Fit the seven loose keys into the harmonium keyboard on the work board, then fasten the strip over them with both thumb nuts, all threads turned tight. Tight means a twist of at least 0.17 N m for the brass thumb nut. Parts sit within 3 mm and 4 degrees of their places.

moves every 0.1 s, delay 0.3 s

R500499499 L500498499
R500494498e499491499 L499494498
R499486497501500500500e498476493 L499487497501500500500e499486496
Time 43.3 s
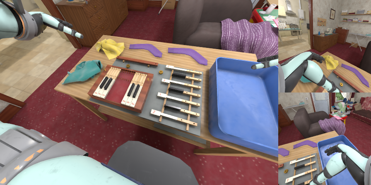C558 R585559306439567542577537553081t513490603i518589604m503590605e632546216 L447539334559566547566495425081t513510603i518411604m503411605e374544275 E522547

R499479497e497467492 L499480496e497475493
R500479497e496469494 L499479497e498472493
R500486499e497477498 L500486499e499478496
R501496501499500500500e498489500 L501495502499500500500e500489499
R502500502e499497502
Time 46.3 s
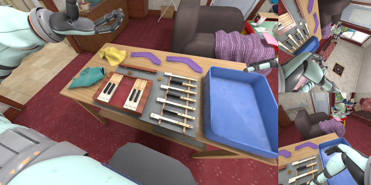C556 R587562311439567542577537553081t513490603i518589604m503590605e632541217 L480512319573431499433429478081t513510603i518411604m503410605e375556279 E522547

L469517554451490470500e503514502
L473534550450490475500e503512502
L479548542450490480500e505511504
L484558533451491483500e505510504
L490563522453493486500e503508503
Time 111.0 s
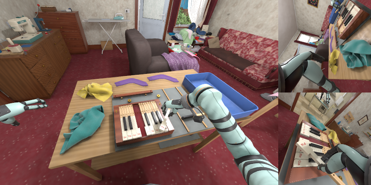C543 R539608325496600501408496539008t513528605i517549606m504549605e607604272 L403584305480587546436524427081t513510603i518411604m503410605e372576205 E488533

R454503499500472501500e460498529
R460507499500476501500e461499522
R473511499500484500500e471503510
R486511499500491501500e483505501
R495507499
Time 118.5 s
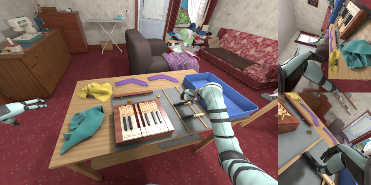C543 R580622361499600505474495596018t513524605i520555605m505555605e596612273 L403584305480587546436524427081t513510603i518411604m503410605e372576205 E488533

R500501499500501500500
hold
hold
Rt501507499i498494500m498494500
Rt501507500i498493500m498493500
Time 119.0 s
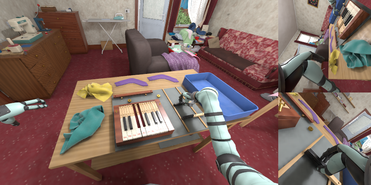C543 R580628362498600506477494597018t513524605i520555605m505555605e594614271 L403584305480587546436524427081t513510603i518411604m503410605e372576205 E488533

Ri498493500
Ri499497500
Rt500504499i499496500m500496499
Rt500506498i499495500m501495499
Rt500508497i500494499m501494499
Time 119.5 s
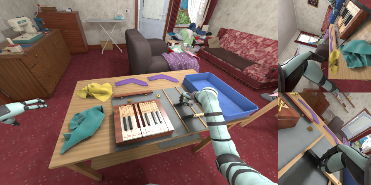C543 R580627362498600506477494597008t513529605i518549605m503550606e594614271 L403584305480587546436524427081t513510603i518411604m503410605e372576205 E488533

Rt500509496i500493498m501493498
Rt500511496i501496498
Rt500513496i501499499m500494497
hold
hold
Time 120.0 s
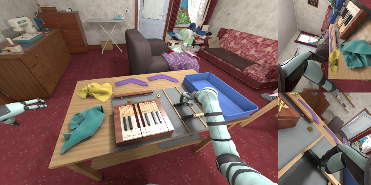C543 R580627362498600506477494597006t513528605i518547606m504547606e594614271 L403584305480587546436524427081t513510603i518411604m503410605e372576205 E488533

R501487499
R500474499500499500500
R495461497500497500500e503489515
R489455494500493500500
R476465488500484500500
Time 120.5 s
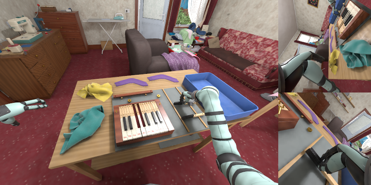C543 R580624362498600506477494597006t514530604i519550606m504548606e595613272 L403584305480587546436524427081t513510603i518411604m503410605e372576205 E488533

R464479482499476500500
R459490479499472500500e497498506
R457496479499471500500e493500506
R456499479499471501500e492500507
R456499479499471501500e492499508
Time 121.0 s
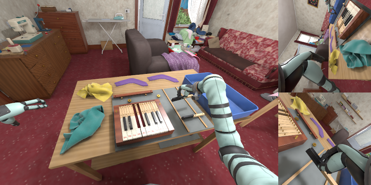C543 R567608356498600505451494587006t514531604i519550606m504548606e597608278 L403584305480587546436524427081t513510603i518411604m503410605e372576205 E488533

R457499479499471501500e490498511
R457498479499471501500e487497513
R457499478499471501500e485497514
R457499479499471501500e482496515
R456499479499471501500e479495517
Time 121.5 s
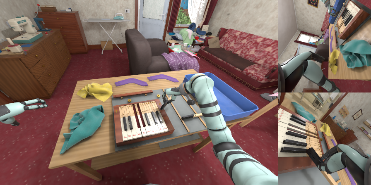C543 R543608345496600502413495549006t514531604i519550606m504548606e593607282 L403584305480587546436524427081t513510603i518411604m503410605e372576205 E488533

R456499479499471501500e477494517
R460500480499473501500e476495516
R465502482499476501500e476497513
R475505487499483500500e480500508
R485506492500490500500
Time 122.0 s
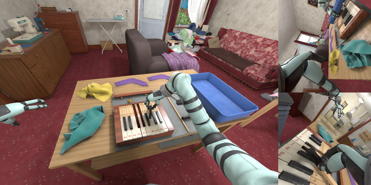C543 R520608334495600499400495497006t514531604i519550606m504548606e584605290 L403584305480587546436524427081t513510603i518411604m503410605e372576205 E488533

R493504495500495501500
R499502498
R501501499
hold
hold
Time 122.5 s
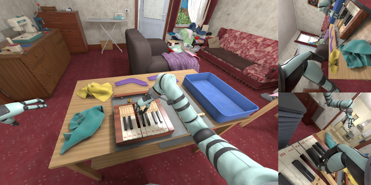C543 R510611329496600496404495474006t514531604i519550606m504548606e575605293 L403584305480587546436524427081t513510603i518411604m503410605e372576205 E488533

hold
R501500499501498501500
R502500499501496502500
R502500499501496502500
R502501500501496502500
R502501500501496502500
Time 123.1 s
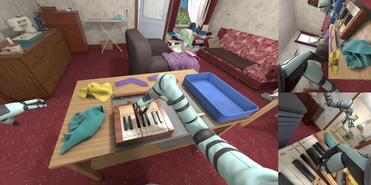C543 R510611329495600497404494473006t514531604i519550606m504548606e575605293 L403584305480587546436524427081t513510603i518411604m503410605e372576205 E488533

R502500499501496501500
R502500499500497501500
R501499499
hold
hold
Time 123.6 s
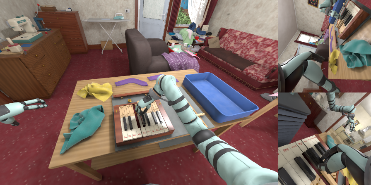C543 R510612329492600498407492465006t514531604i519550606m504548606e575606292 L403584305480587546436524427081t513510603i518411604m503410605e372576205 E488533

hold
R501502499
R501505499500499500500
R501506499
R501505500
R501503500
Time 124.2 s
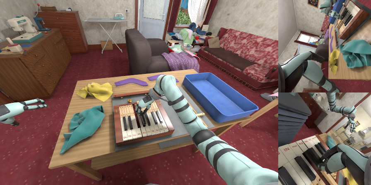C543 R510613329491600497407491464006t514531604i519550606m504548606e575606292 L403584305480587546436524427081t513510603i518411604m503410605e372576205 E488533

hold
hold
hold
R501501499
R501503499500500501500
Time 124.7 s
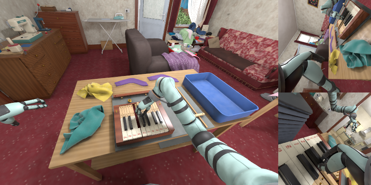C543 R510616329491600497407491463006t514531604i519550606m504548606e574607291 L403584305480587546436524427081t513510603i518411604m503410605e372576205 E488533

R502504499
R502503499500501501500
R501501499
hold
R501499500
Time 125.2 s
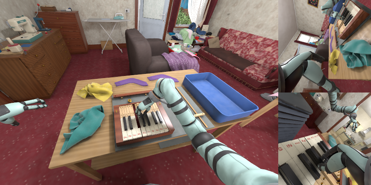C543 R510618329491600497407490463006t514531604i519550606m504548606e574608290 L403584305480587546436524427081t513510603i518411604m503410605e372576205 E488533

hold
hold
hold
Rt497491499i500506500m500509500
Rt497488499i500508500m500508499
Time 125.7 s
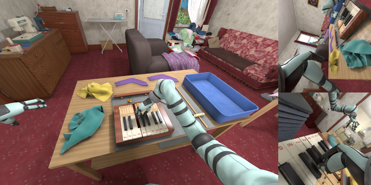C543 R510618329490599497407490464006t514531604i519550606m504548606e574609289 L403584305480587546436524427081t513510603i518411604m503410605e372576205 E488533

Rt498488498i500508500m501508499
Rt499491500i500503500m500505500
Rt500492502i500498500m500501501
Rt501496503i500496500m500498501
hold
Rm500498500
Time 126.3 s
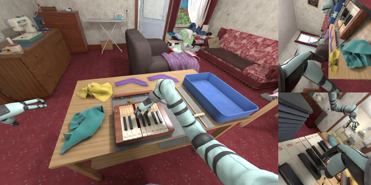C543 R510618329490599497407490464021t512524602i519558606m504557605e574609289 L403584305480587546436524427081t513510603i518411604m503410605e373576205 E488533

Rt501496501
hold
hold
R502488499t500499500i501501499m501500499e499495505
R505476499500502500500e505490509
R519474501500511500500e518492503
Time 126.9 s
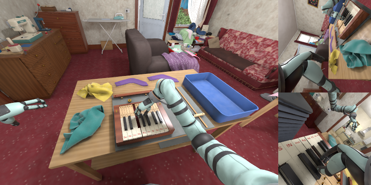C543 R510618329490599497407490464017t512524604i519554606m504555606e574609290 L403584305480587546436524427081t513510603i518411604m503410605e373576205 E488533

R535478502499521500500e530497492
R543486502499527500500e533503482
R546495503499529499500e531506476
R546499504499529499500e528507474
R546499504499529499500e525506474
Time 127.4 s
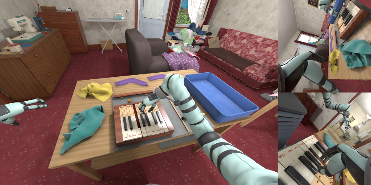C543 R518608329490600499402490480019t512523604i520555605m505555605e582606289 L403584305480587546436524427081t513510603i518411604m503410605e373576205 E488533

R545499504500529499500e523505474
R545499503500529499500e520504475
R546499503499529499500e517503476
R546499503499529499500e515502478
R545499504499529498500e513501480
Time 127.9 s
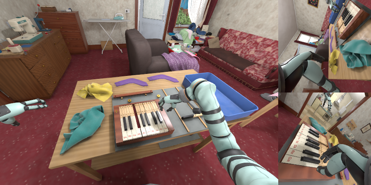C543 R543607332492600503407491536019t512523604i520555605m505555605e597610275 L403584305480587546436524427081t513510603i518411604m503410605e372576205 E488533

R545500504499529498500e510501482
R545501503500529498500e507502482
R544505503500528499500e503505483
R537516503500525499500e495511483
R528527503499519498500e487515483
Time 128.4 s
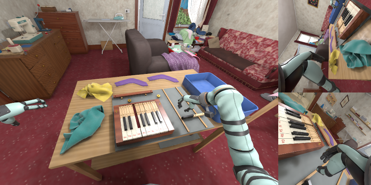C543 R568607335495600504440494580019t512523604i520555605m505555605e605611263 L403584305480587546436524427081t513510603i518411604m503410605e372576205 E488533

R516526501499511499500e485514487
R506519500500504499500
R501511500
R500504499
hold
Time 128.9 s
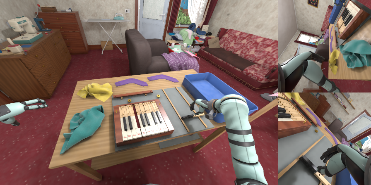C543 R586617337498600505476495597019t512523604i520555605m505555605e602616254 L403584305480587546436524427081t513510603i518411604m503410605e372576205 E488533

hold
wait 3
R499499499
hold
hold
hold
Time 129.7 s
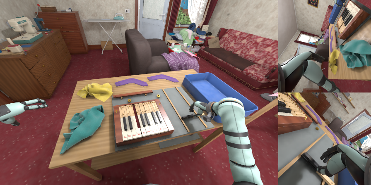C543 R586620337499600505477495597019t512523604i520555605m505555605e601617252 L403584305480587546436524427081t513510603i518411604m503410605e372576205 E488533

R501508501
R501516502501500501500
R500515501
R500511500
R500506499
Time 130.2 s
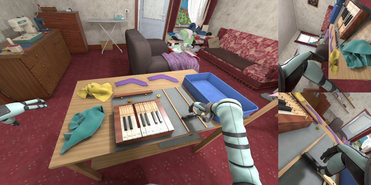C543 R586623337499600505477495597019t512523604i520555605m505555605e600618252 L403584305480587546436524427081t513510603i518411604m503410605e372576205 E488533

hold
hold
hold
Rt501507500i498493500m498493500
hold
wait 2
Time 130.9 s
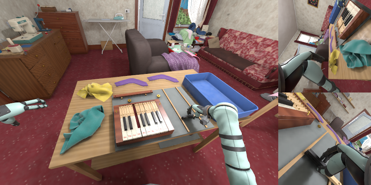C543 R586628337498600506477494597019t512523604i520555605m505555605e598620249 L403584305480587546436524427081t513510603i518411604m503410605e372576205 E488533

Rt500505500i499497500m500497500
Rt500507499i499496499m501496499
Rt500509499i499495499m501495499
Rt500511498i499494499m501495498
Rt500512497i500493498m500494497
Rt500513495i500493497m500494495
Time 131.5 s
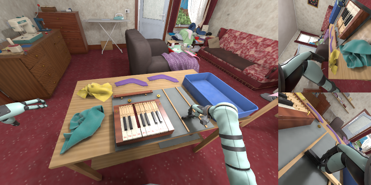C543 R586628337498600506477494597007t513529605i517549606m504549606e598620249 L403584305480587546436524427081t513510603i518411604m503410605e372576205 E488533

hold
hold
R501487499
R500474499t498502499i500499500m499499502e508493512
R495462499500498500500t499504498e513488519
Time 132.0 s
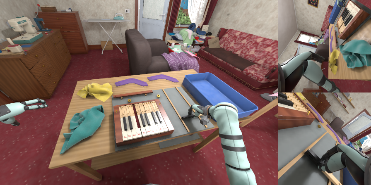C543 R586628337498600506477494597006t513530605i518548605m504548604e598620249 L403584305480587546436524427081t513510603i518411604m503410605e372576205 E488533

R488456498500493500500t499505498m499498502e519481524
R473465496500484500500t500507497i501497499m500497500e514482523
R458479494499477500500t500509497i501496498m501495498e505488521
R451490494499473500500t501510497m502495496e498493520
R449496494499471501500e492497521
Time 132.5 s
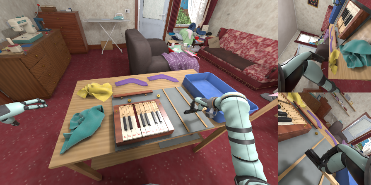C543 R582611337498600506469494595007t512529604i518549606m502549607e604614256 L403584305480587546436524427081t513510603i518411604m503410605e372576205 E488533

R449498493499471501500e488499522
R449499493500471501500t499502500i498498500e485499523
R448499493500471501500i497497500e482498525
R448499493499471501500t499504501i497495500e478497527
R448498493499471502500t500507500i498495499e474496528
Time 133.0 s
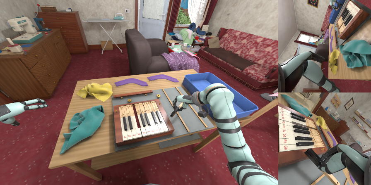C543 R555608333497600503426496568007t512530604i519549605m504549606e602611268 L403584305480587546436524427081t513510603i518411604m503410605e372576205 E488533

R448498493499471502500t501510498i499495498e471496528
R448499493500471501500t502513496i501498499e467495528
R449499493500471501500e464493527
R452500494499473501500e463493523
R458502494500477501500t500502497i502498498e465494518
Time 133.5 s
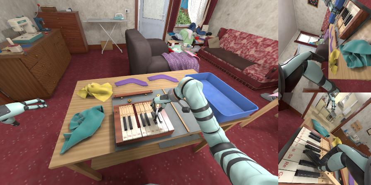C543 R526608330495600499402495519007t511528606i515548606m505547605e590608282 L403584305480587546436524427081t513510603i518411604m503410605e372576205 E488533

R470504495500484501500t500502496i503498498e473498510
R483506497500490501500
R493505498500495501500t500506496i501496499
R499502498t500509497i499495499
R501500499t500509498i498494499
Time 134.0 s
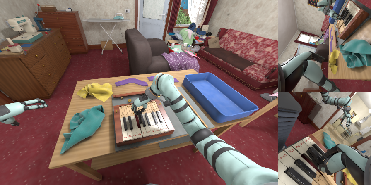C543 R505610327496600496402495478008t512528604i519549605m505547605e573605293 L403584305480587546436524427081t513510603i518411604m503410605e373576205 E488533

hold
hold
R501499499
hold
hold
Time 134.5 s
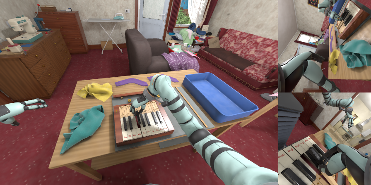C543 R503611327495600496403495476007t512528603i519548605m505547605e571606293 L403584305480587546436524427081t513510603i518411604m503410605e372576205 E488533

Ri499500500
Ri498500500
hold
Ri498497498
Ri500495498m500496498
Rt500507498i501494497
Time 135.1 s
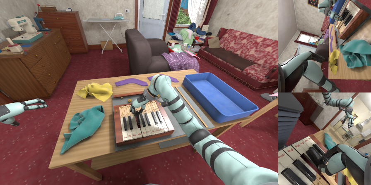C543 R503611327495600496403494476007t512529603i518549606m505548605e571606293 L403584305480587546436524427081t513510603i518411604m503410605e372576205 E488533

hold
hold
R502499499501498501500
R502499499501497502500
R502500499501496503500
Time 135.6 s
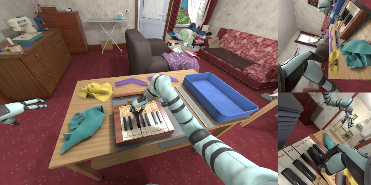C543 R503611327495600496403494476007t512529603i517549605m505548605e571606293 L403584305480587546436524427081t513510603i518411604m503410605e372576205 E488533

R502500498501496503500
R502500498501496503500i500499501
R501500499501496503500i500496500
R501500499502496503500i500493499
R502499498502497503500i500492499
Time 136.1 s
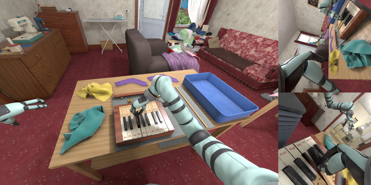C543 R504612327492600498405491470007t513529604i518549605m505547605e571607292 L403584305480587546436524427081t513510603i518411604m503410605e372576205 E488533

R502499498501497503500i500492498
R502500499501497502500
R501500500501498501500
R501499499500499501500
R501498499
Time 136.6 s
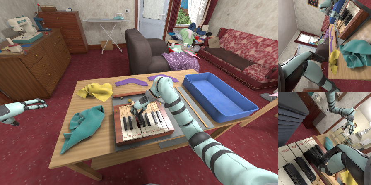C543 R504612326486599499408487464006t512528604i518547606m505548605e571608291 L403584305480587546436524427081t513510603i518411604m503410605e372576205 E488533

hold
hold
R501499499500502499500
R501499499500503499500
R500498499500504499500
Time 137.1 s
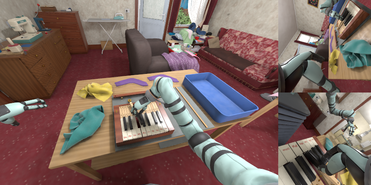C543 R504612327485599499409486462006t511528604i518546606m505548605e571608290 L403584305480587546436524427081t513510603i518411604m503410605e372576205 E488533

R500498499500504499500
R500498499500504499500
R501498499500504499500
R501498499500504499500
R500499499500505499500
